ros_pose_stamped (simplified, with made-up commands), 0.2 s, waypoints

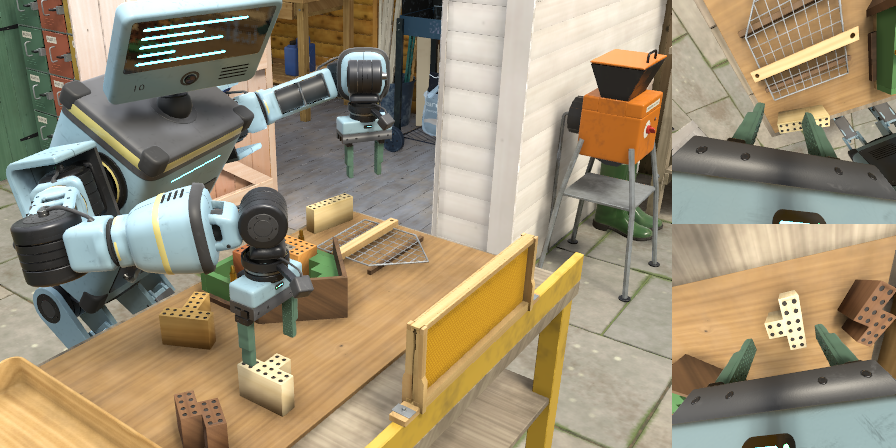R 569 -368 109, 0 0 -100, -17 -99 0, 83. L 451 232 161, 0 0 -100, -72 -69 0, 53. Base. Camera 1091 -1177 754, -41 81 -42, 90 45 -1
right_pose: {position: {x: 0.5687, y: -0.3681, z: 0.1094}, orientation: {x: 0.996, y: -0.085, z: -0.001, w: 0.002}}
right_gripper: {position: 0.0831}
left_pose: {position: {x: 0.4514, y: 0.2322, z: 0.1610}, orientation: {x: -0.919, y: 0.394, z: 0.000, w: 0.001}}
left_gripper: {position: 0.0534}
base: {forward: 0.0000, left: 0.0000, turn_left: 0.000}

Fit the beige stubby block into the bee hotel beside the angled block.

right_pose: {position: {x: 0.5687, y: -0.3681, z: 0.1054}, orientation: {x: 0.996, y: -0.085, z: 0.000, w: 0.002}}
left_pose: {position: {x: 0.4517, y: 0.2324, z: 0.1610}, orientation: {x: -0.919, y: 0.394, z: 0.000, w: 0.001}}
base: {forward: -0.0002, left: 0.0000, turn_left: 0.000}
